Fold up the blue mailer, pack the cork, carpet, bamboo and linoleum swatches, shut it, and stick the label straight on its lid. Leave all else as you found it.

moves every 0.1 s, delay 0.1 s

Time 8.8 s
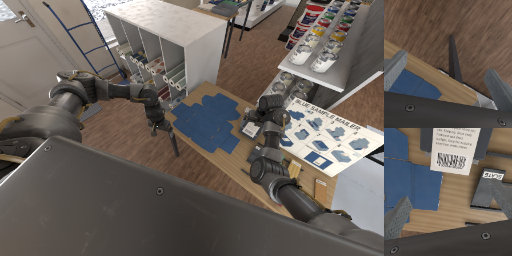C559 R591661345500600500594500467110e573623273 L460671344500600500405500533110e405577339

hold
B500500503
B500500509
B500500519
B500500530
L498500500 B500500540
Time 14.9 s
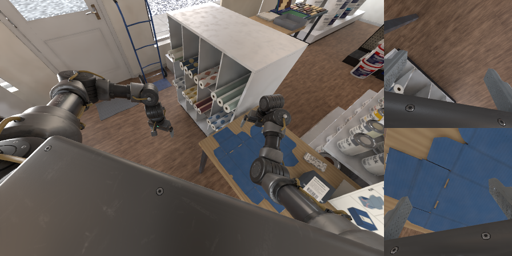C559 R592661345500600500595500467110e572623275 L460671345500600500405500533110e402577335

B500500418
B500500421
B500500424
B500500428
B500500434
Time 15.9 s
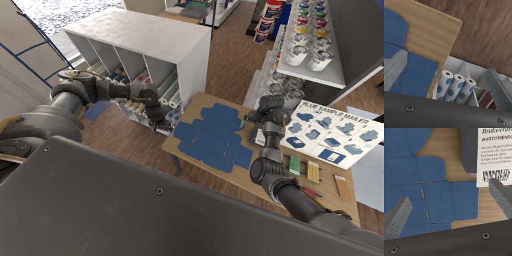C559 R592661345500600500594500467110e572623274 L460671345500600500405500533110e403577337

B500500474
R499500500 L499500500 B500500482
R498500501 L498500500 B500500490
hold
hold
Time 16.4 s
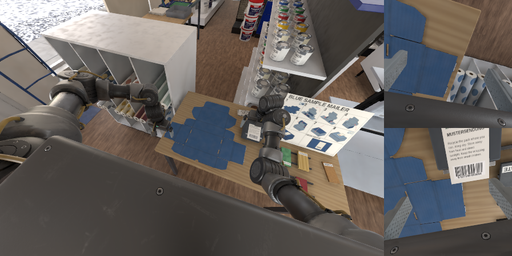C559 R591661345500600500594500467110e573623273 L460671345500600500405500533110e404577339

hold
hold
hold
hold
R501498501
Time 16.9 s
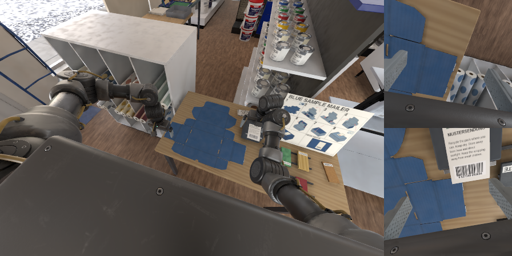C559 R591661345500600500594500467110e573623273 L460671345500600500405500533110e405577339

R502494503501500498500
R504488507503500495500
R506481511505500492500
R508474515506500489500
R509467518508500487500
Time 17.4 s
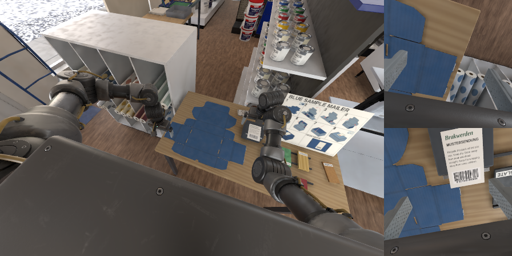C559 R593655348508600504594494467110e575622274 L460671345500600500405500533110e405577339

R509461520510499485500
R506456521512499483500e515489509
R504451521514499481500
R500447521516498480500
R497447519517496479500
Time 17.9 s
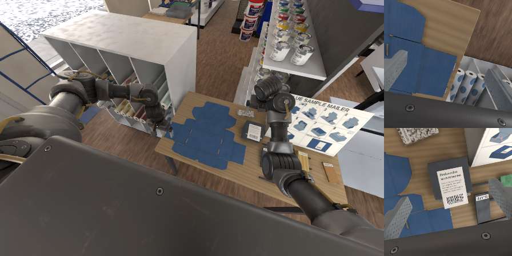C559 R596634359536590523590473465110e583617278 L460671345500600500405500533110e405577338

R494449516517492478500e526484507
R494460512516486476500e531486502
R494473507513478474500e539487495
R494488499508473473500
R492502490503471474500
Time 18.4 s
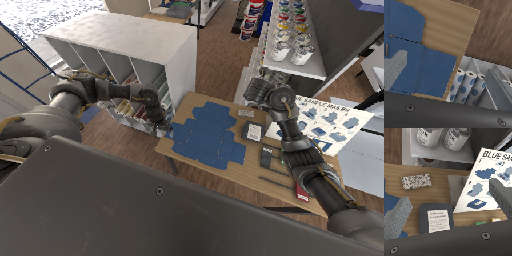C559 R594614365558559556580445475110e598610279 L460671345500600500405500533110e405577338

R486517483498469477500
R464526486496467487500
R432531493493464500500e514475510
R412534492488463509500e500472522
R411539481483465511500e495470523
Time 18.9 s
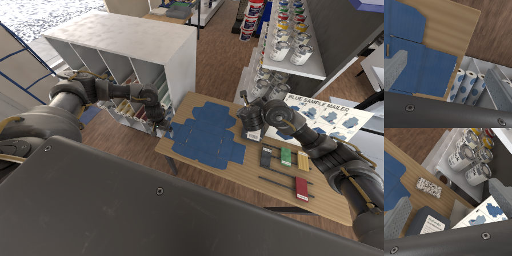C558 R574623360531550581567429518110e616599277 L459671345500600500405500533110e404577339

R426544466478469509500e497469522
R446546454475474507500e497468519
R466546445473479504500e498467518
R483543441472483501500e498467516
R497539441471487498500e498469514
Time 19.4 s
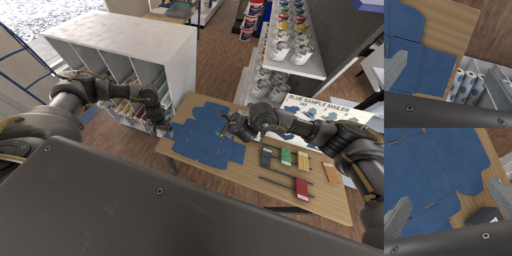C559 R546646340489579560555454570110e615584287 L460671345500600500405500533110e405577339

R509532443472491496500e498470512
R517526446474495494500e497473511
R523520450477497494500e498476508
R525514456479499493500e499479507
R524509463482500494500e498480506
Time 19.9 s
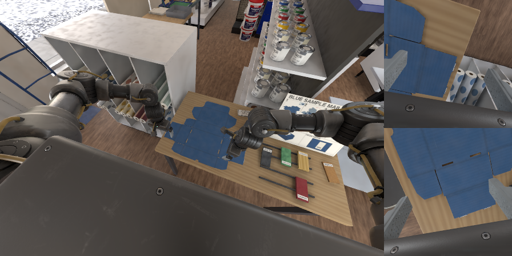C559 R553660312492598520544486589110e615570292 L460671345500600500405500533110e405577338

R520505471486501494500e497486505
R516503479490501495500e499490503
R510501486493500497500e498494502
R505500493496500499500e498494502
Re498498501
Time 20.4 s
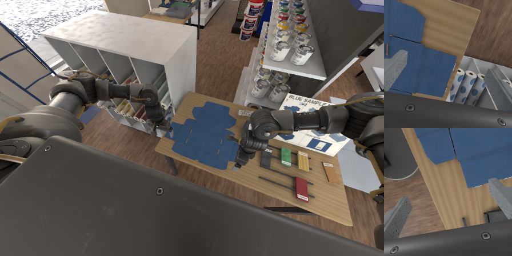C559 R562662301500600501544499590110e615564294 L460671345500600500405500533110e405577338

hold
hold
hold
R500500500500500500482 L503496497500517500482
R500500500500500500464 L507493495500535500464
L510491494500545500500
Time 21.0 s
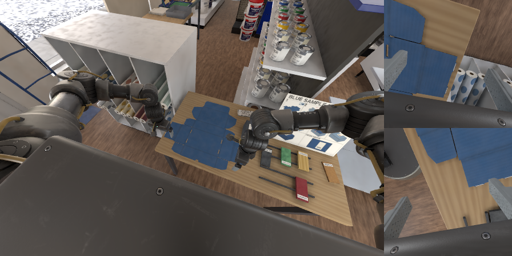C559 R561662300500600500544500590110e614563294 L460671344500600500408500539110e405577339

R500500500500500500460 L510491494500544500460
R500500500500500500473 L509491493500545500460
R500500500500500500469 L508491494500544500460e509489507
L508491494500545500460e512481510
R500500500500500500478 L509490494500544500460e513481510
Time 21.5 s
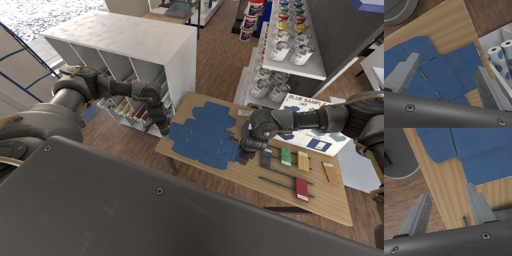C559 R561662300500600500544500590042e614563294 L464666341500600500462500593071e409574341

L509490493500544500463e512488507
L509491494500542500500e509492505
L505495496500528500500
L502498499
hold
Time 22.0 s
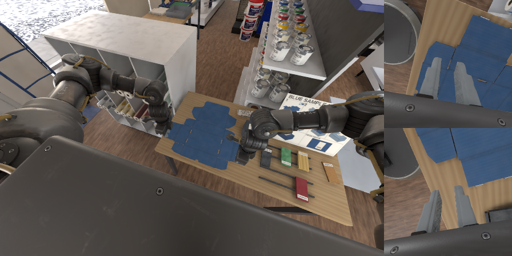C559 R561662301500600500544500590020e614563294 L468662338500600500530500595020e414568345

hold
R500501499 L500502500
R500507499e499507500 L500507500e501507500
R500515499e499515500 L500515499e501514500
R500523500e499522500 L500522500e501521500
